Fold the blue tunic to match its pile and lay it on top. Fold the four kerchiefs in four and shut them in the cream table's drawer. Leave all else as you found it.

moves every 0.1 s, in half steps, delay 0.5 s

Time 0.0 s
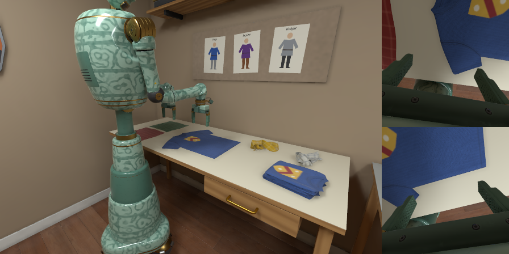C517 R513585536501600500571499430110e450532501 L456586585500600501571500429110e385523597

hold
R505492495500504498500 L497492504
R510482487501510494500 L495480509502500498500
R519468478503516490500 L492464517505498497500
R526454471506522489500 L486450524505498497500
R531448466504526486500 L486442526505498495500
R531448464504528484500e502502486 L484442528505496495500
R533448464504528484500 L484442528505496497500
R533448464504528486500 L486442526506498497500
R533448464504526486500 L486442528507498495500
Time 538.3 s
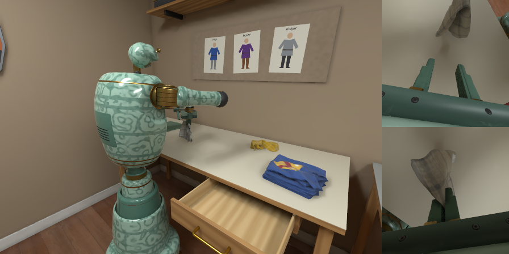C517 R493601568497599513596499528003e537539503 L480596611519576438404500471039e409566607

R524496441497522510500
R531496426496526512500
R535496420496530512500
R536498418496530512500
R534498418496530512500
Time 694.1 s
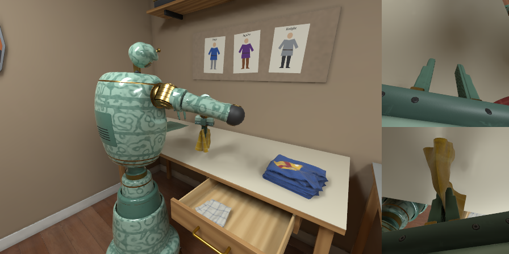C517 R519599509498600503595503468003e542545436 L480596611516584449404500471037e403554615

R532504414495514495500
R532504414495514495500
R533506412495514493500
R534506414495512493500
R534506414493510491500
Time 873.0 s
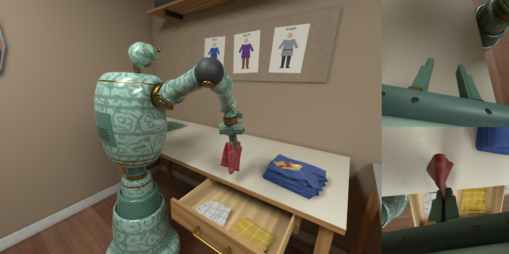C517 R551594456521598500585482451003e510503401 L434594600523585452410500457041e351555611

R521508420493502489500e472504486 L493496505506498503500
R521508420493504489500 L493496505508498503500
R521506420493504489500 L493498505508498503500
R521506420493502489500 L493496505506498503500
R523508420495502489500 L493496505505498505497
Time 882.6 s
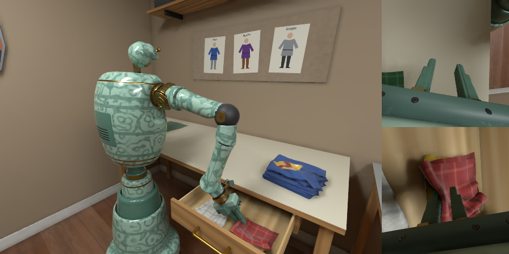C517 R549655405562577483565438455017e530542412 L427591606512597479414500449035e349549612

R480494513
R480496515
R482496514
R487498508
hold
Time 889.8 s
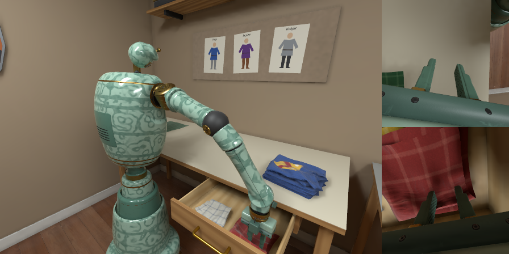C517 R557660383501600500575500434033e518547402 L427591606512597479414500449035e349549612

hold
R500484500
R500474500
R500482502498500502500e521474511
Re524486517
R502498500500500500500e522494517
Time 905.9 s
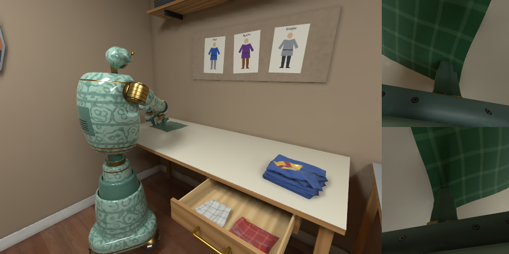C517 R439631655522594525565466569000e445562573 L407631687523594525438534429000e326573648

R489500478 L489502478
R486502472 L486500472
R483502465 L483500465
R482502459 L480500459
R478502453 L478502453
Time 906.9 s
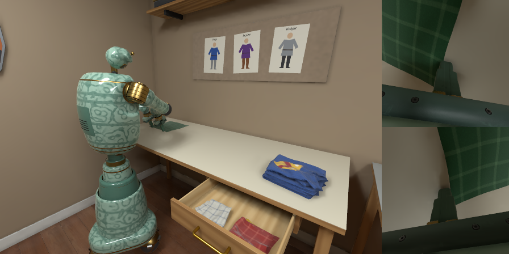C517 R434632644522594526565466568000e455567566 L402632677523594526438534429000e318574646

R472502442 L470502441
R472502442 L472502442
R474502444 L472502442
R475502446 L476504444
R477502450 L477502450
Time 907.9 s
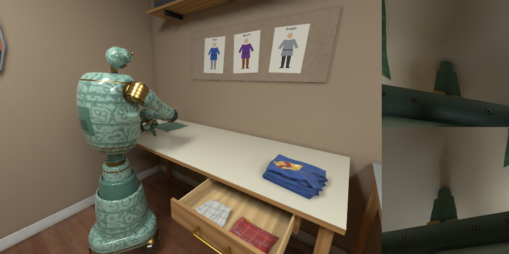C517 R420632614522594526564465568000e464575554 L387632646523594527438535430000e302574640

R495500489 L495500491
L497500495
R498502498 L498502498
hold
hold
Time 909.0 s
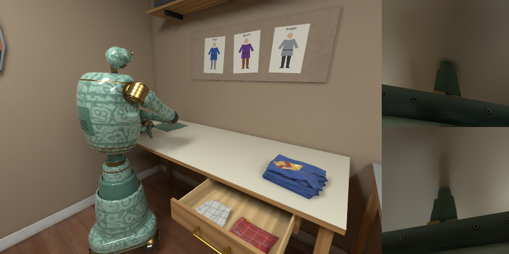C517 R416632604523594526564466568000e465577552 L382632636523594526438534429000e300574638

R531498569 L534496571498500500500
R533496569500500502500 L534496571498500500500
R533496569 L532496571
R532498571 L532498571500500500500
R532498571500500500500 L534498571500500500500
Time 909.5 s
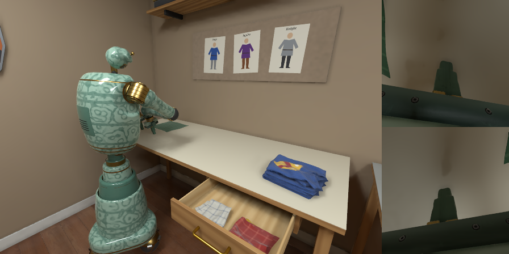C517 R422627619518596520566474570000e464571558 L389627650517596520436526428000e308572645

R533500569 L533500569500500502500
R533512567500500502500 L533510567500500502500
R531520565497500504500 L530522561498500502500
R524520548 L524524548498498502500
R513512524e449466529 L515518534500498502500
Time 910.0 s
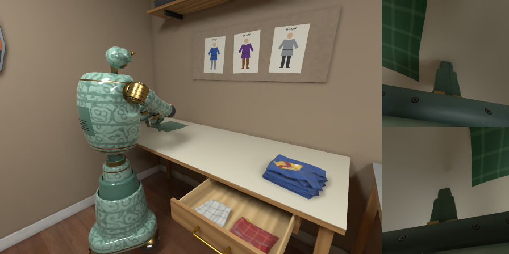C517 R431627638516597518567476571000e456566566 L398627670516597518436524428000e319572648

R507504509e480476513 L508508515500500502500
Re495492503
hold
L498500500
hold
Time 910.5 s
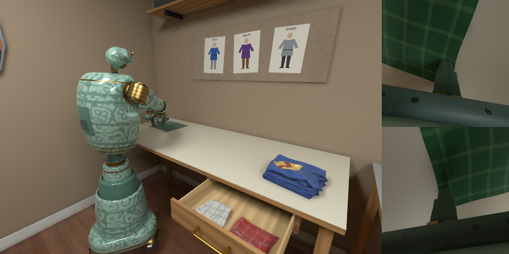C517 R438631653513598515567480571000e440560575 L406631685515598515435521427000e331572649

hold
hold
L500502500
R500502498
L500502498
R500502498 L500504498
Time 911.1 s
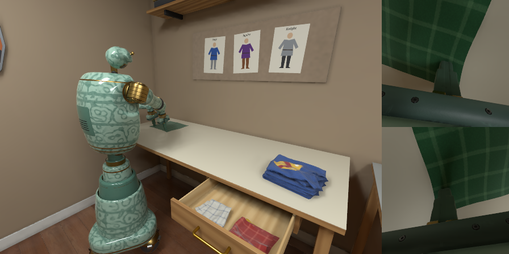C517 R439631654514598516567479571000e437557576 L407632688514598515435520427000e334572649

R500502500
R500502500
L498502498
R500502500
R500502498
R500502498 L500502500
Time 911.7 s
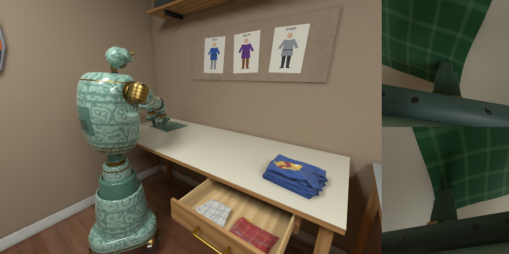C517 R439632654514598516567479571000e437557576 L407632688514598515435520427000e334573649

hold
hold
hold
hold
R500502498 L498502498
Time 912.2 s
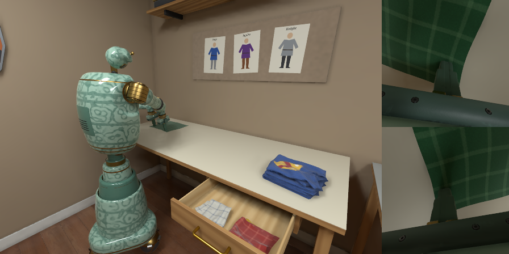C517 R439632654514598516567479571000e437557576 L407632688514598515435521427000e334573649

R497502494 L497502494
R494502487 L494502487
R489502476 L487502476
R486502468 L484502468
R485502464 L483502463
R485502464 L483502463
R488502472 L486502472
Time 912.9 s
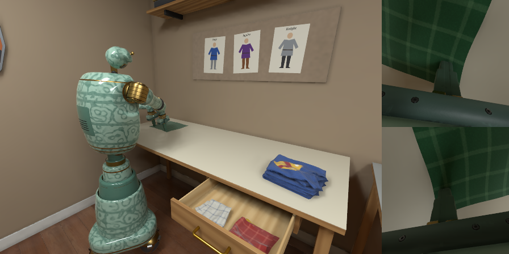C517 R439632654514598516567478571000e438558576 L407632687514598515435521427000e334573649

R491502481 L491504481
hold
L497502495
hold
hold
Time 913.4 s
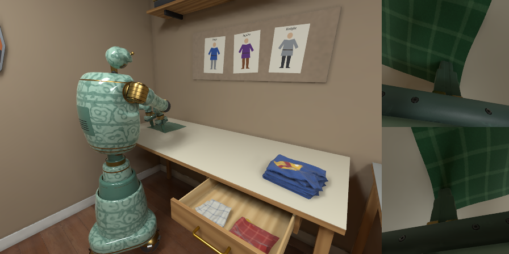C517 R435632645514598517567478571000e452561570 L403632679514598516435521427000e326573648

hold
hold
hold
R499502496 L499502496
R497502492 L497502494
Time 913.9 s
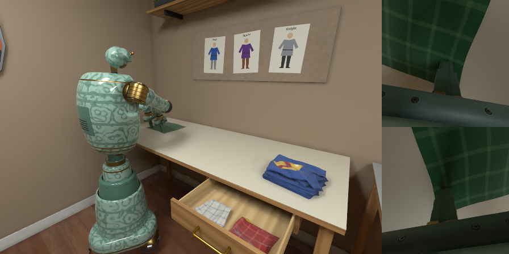C517 R434632644514598516567478571000e453561570 L402632677514598515435521427000e325573648

R494502485 L494502485
R491502479 L491502477
R486502468 L486502468
R484502459 L484502459
R480502453 L481502451
R479504447 L478502444
R476504442498500502500 L474502442
R474502438 L473504436
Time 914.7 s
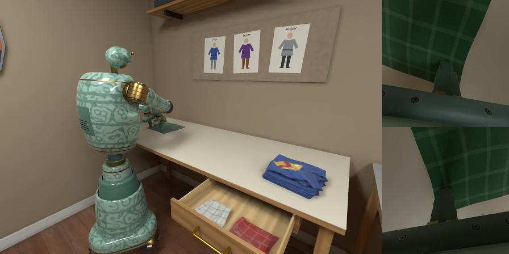C517 R433632641514598517567478571000e456562568 L401632674514598515435521427000e323574647

R475502436 L473504434
R477504436 L473502436
R476504438 L473502436
R476502440 L474504438
R478502444 L476504444
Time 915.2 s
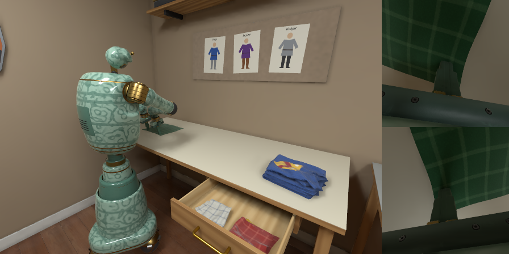C517 R428632628514598517567478571000e463564563 L395632661514598516435521427000e316574646

R479502449 L477504448
R482502455 L480502455
R487502464 L483502461
R489502474 L490502472500500502500
R493502481 L493502481
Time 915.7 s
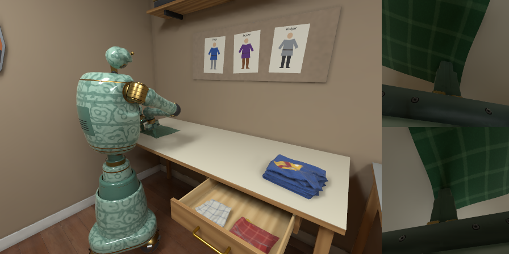C517 R421632610514598517567479571000e469565557 L388632643514598516435521427000e308574642

R495502489 L495502489
hold
hold
hold
R502488500498500502510 L500488500498502502510
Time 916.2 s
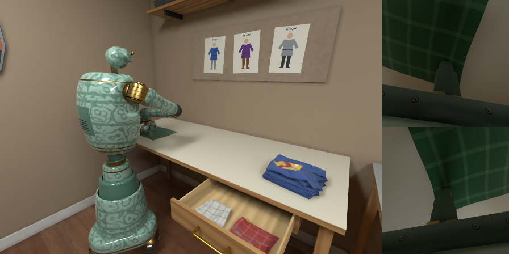C517 R417632601514598516567479571000e471566556 L384632633514598516435521427000e306575641

R506472503495500503500 L501472506495502503500
R517460510493500505500 L507458519493500505500
R530454516491500507511 L512452530491498507511
R541454522491498507500 L517454539491500507500
R547458525491498507509 L520458545493500507509
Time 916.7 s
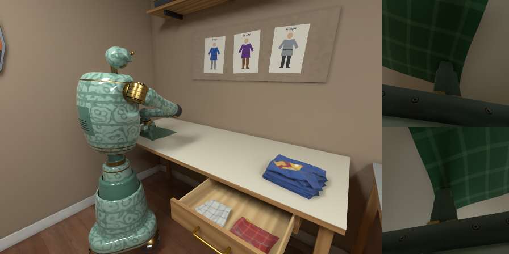C517 R417631600513598515567480571010e471566556 L383631632513598515435520427003e306574641

R549464527491498507500 L521462549493500507500
R550468531491498507504 L523466552491500507504
R552476536493498507500 L525476554491500507500
R547486537493498507500 L527486552493500507500
R540492532493498505500 L524490542495500505500
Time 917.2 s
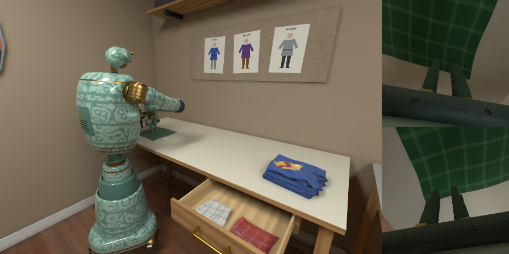C517 R426619605507599508567489573030e477557555 L387620641507599508434511426030e311568648

R529494524495498503500 L518494531495500503500
R514496512 L508498515
R504498503500500500503 L501498504500500500503
hold
hold
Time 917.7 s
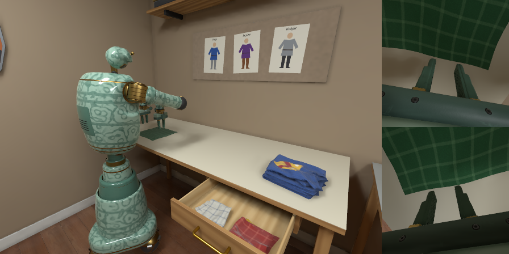C517 R439614614501600500566499575034e479553555 L394614655501600500434501425034e321565652

hold
hold
R500510500 L500510498
R502524500 L500524500
R502538500 L502538500502498500500
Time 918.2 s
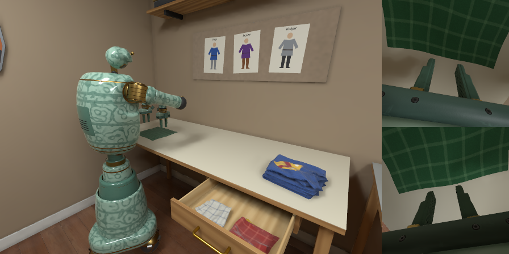C517 R441614616500600499566501575037e479552555 L395614657500600499434499425037e323564653

R502548502 L502546498
R504550503502498498500 L502550498e501534482
R504548503 L500550500
R502540500 L500540500502498498500
R502528500 L500528498
R500514500 L500514498
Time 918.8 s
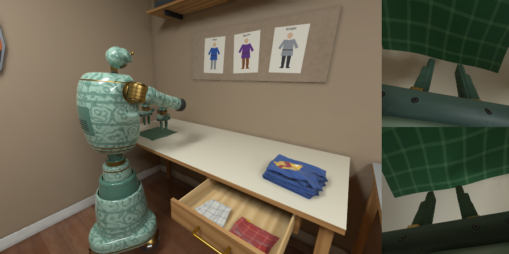C517 R441621617500600499566501575037e477557555 L395621657500600500434500425037e323568651

hold
hold
L500500500
R500502500 L500502500
R500504500 L500504500
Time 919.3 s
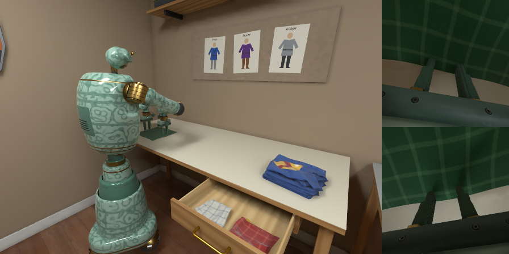C517 R442631617500600500565500576037e475563554 L395631657500600500435500424037e323574647

R498504498 L498504500
R498504498 L498504498
R500504500 L500504500
R500504500 L500504500
R500504500 L500504500
R500504498500500500497 L500506498500500500497
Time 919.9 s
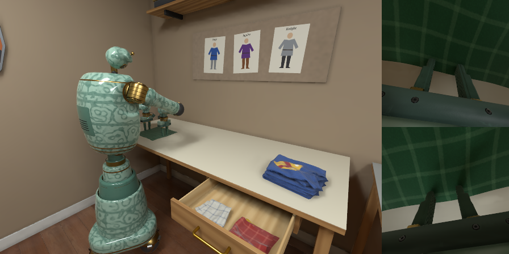C517 R442632617501600500565499576037e475563554 L395632657500600500435501424037e323574647

R500504498500500500496 L500506500500500500496
hold
R500506500500500500503 L500504500500500500503
hold
hold
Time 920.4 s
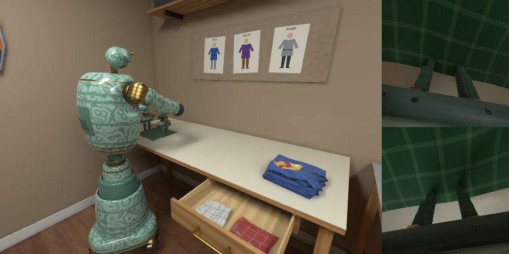C517 R442632617500600500565499576034e474564554 L395633657500600501435501424034e324575647

hold
hold
R500504500
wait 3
R500504500500502500493 L500504500500500500493
hold
R500504500500500500500
hold
R500504498500500500494 L500506500500500500494
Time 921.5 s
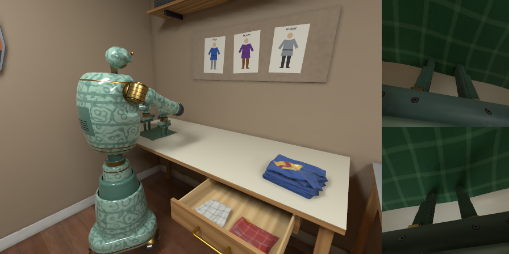C517 R442632617500600500565500576036e474564554 L395633657500600500435500424036e324575647

hold
hold
L498504500
R500506500500500500494 L498504500500500500494
hold
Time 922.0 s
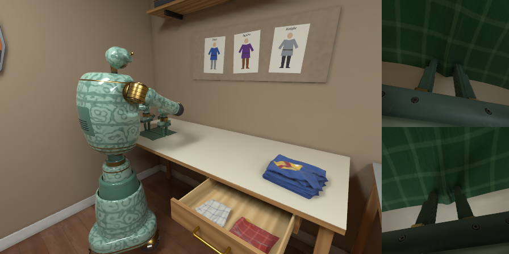C517 R442632617500600500565500576023e474564554 L395633657500600501435500424024e324575647

hold
R502504500
R502504500500500500494 L500506498500500500493
hold
R500504498
L500504500
R500504500500502500497 L500504500498500500497
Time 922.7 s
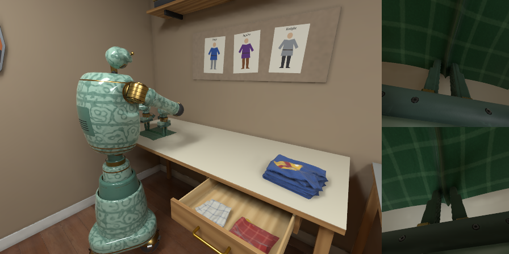C517 R442632617500600500565500576017e474564554 L395633657500600501435501424018e324575647

R500506500500502500497
R500504500500500500497
hold
R502504498500500500506 L500506498
hold
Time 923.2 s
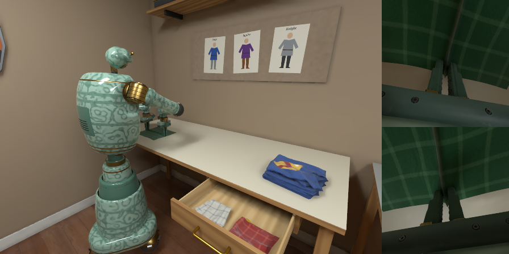C517 R442632617500600500565500576007e474564554 L395633657500600500435500424006e324575647

R500506500500500500495 L500504498500502500495
hold
L500506500500500500500
R500504498
hold
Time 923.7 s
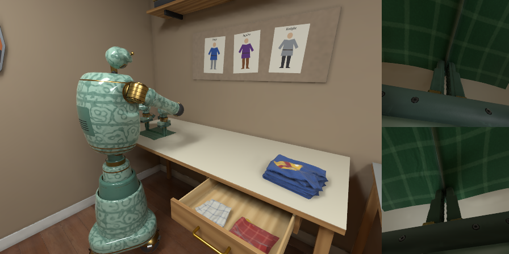C517 R442632617500600500565499576006e474564554 L395633657500600500435500424006e324575647

L500504500
hold
R500506500
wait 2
R500496500 L500496500
R500486500 L500484498
R500472500 L500468498
R500460498498502502500 L498460498
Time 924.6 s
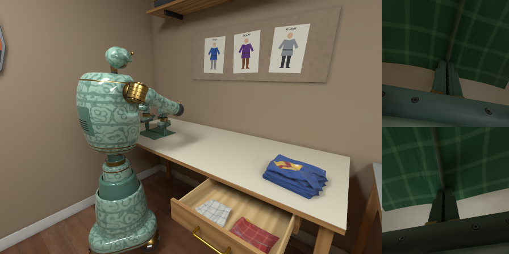C517 R442632617501600500565499576002e474564554 L395633657500600500435500424002e324575647

R500456498 L498458498
R500456500500500500500 L500456500
R500456500 L500456500
R500458498 L500456498
R500458498 L500456498
R500456500 L500456500
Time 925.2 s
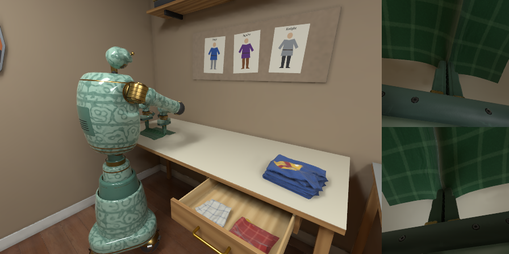C517 R442627617500600500566500575002e476561554 L395627657500600501435501424002e323572649

R498456500 L498458500
R498456498 L498458498
R500456498 L498456498
R498458500 L500456498498500500500
R498458500 L500456498
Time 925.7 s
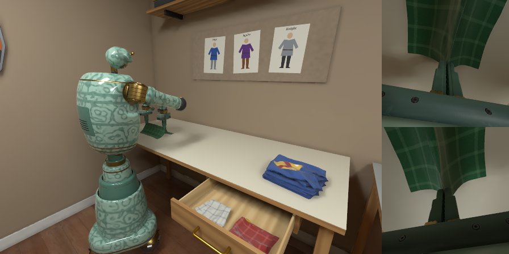C517 R442614617500600500566500575002e479552555 L395614657500600501435501424002e323564653

R498458500 L498456500
R500464498 L498466500
R500474498 L500476498
hold
R500496500 L500496500
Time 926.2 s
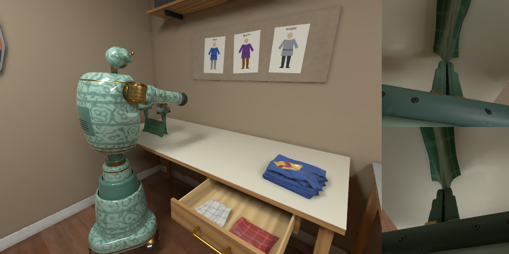C517 R442602617500600500566500575002e481544556 L395602657500600500435500424002e323557656

hold
hold
hold
B500494500
B500484500
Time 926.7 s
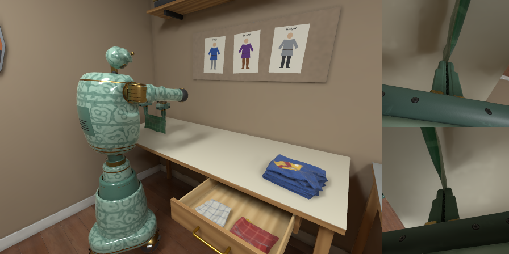C517 R442595617500600500566500575002e482540557 L395595657500600500435500424002e324553657

B501472500
B501461500
B501453501
B501447501
B502442500
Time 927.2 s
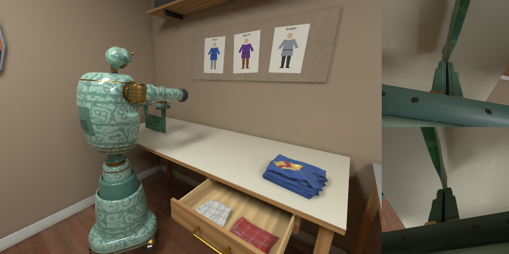C517 R442595616500600500566500575002e484540555 L396595656501600500435500424002e326553655

B502441500
B501443500
B501447500
B501454501
R498500500 B501463501
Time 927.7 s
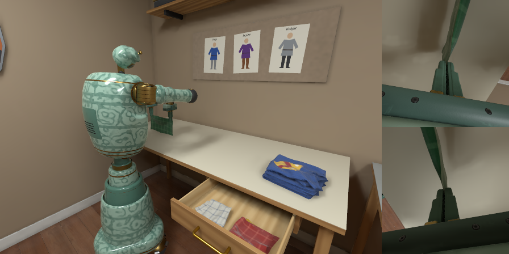C517 R459595602500600500566500575002e499540542 L412595642500600500435500424002e341553642

B501473500
B500485500
hold
hold
hold
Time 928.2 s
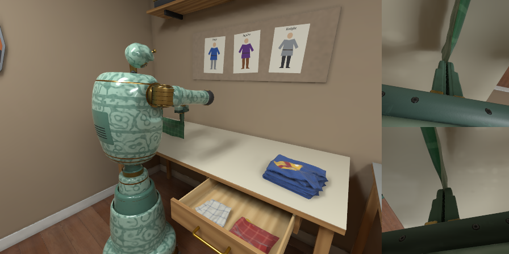C517 R484595582500600500565500576002e525540521 L437595622500600500435500424002e367553621

hold
hold
hold
hold
hold
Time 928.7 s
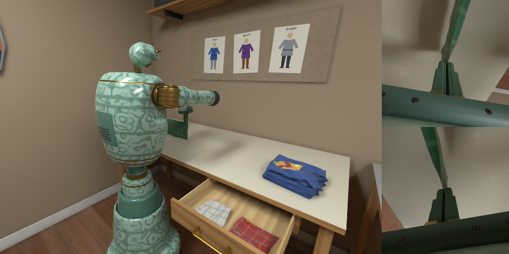C517 R488595578500600500565500576002e528540518 L441595618500600500435500424002e370553618

hold
hold
hold
R508500503500494500500 L501498492500494500500
R517500506500488500500 L504500484500488500500
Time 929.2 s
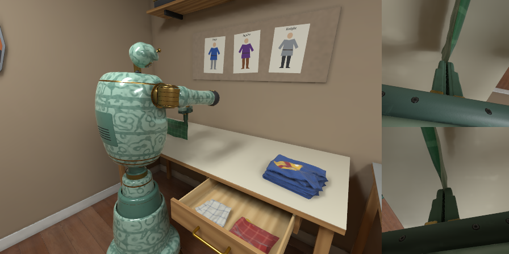C517 R488595578500600500565500576002e528540518 L441595618500600500435500424002e370553618

R527498510500482500500 L505500477500482500500
R534498515500476500500 L506500471500478502500
R536500515500474500500 L508498471500474502500
R536500515502474500500 L508498469500474500500
R534500517502474498500 L508500469500474500500
R529500520500474498500 L508500469500474500500
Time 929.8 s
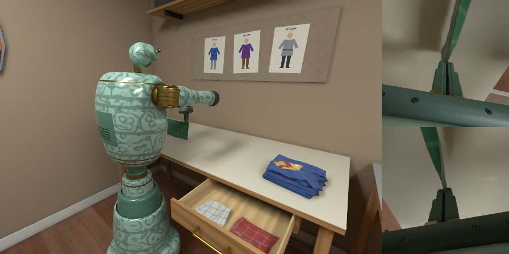C517 R490595579500600500561500580002e528541518 L442595616500600500440500420002e371553619

R527500522500474500500 L510500469498474500500
R525500524500474500500 L512500471498474500500
R523502523502474500500 L512500471500474500500
R523502523502474498500 L510502469500474500500
R523500525500474498500 L512502469500474500500
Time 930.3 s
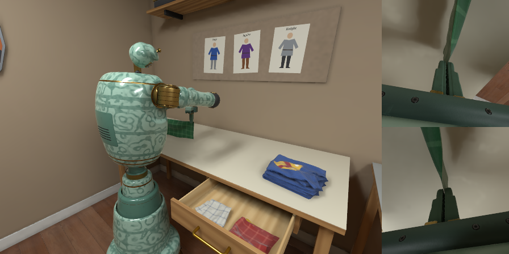C517 R499595583500600500542500591002e528543517 L444595609500600501459500409002e373551619

R521500525500474500500 L512500471500474500500
R521500525502474500500 L514500470498474500500
R519500523502474498500 L516502470498474500500
R515502522500474498500 L519502468500474500500e531502498
R515502524500474500500 L519502468500474500500e533502497
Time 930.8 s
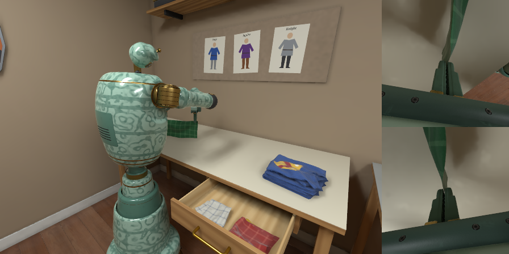C517 R507596591500600500515500599002e524545522 L448596600500600500485500401002e379550620

R513502524500474500500 L521500469500474500500e533498497
R513500524502474498500 L518500470500476500500
R509500519502478498500 L516502476500480500500
R506500513502486500500 L511502481500486500500
R503500506500492500500 L506500489500492500500
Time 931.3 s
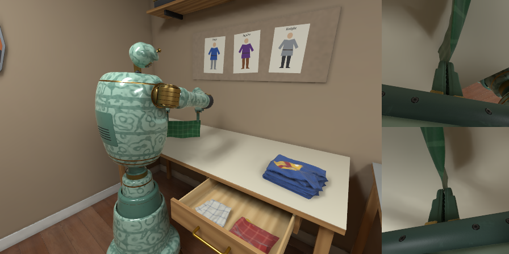C517 R512597598500600499490501600002e518545527 L452597592500600500510500400002e387549620

hold
hold
hold
R501508494504500501500 L501508496502500500500
R504518488506500501500 L503518492506500501500
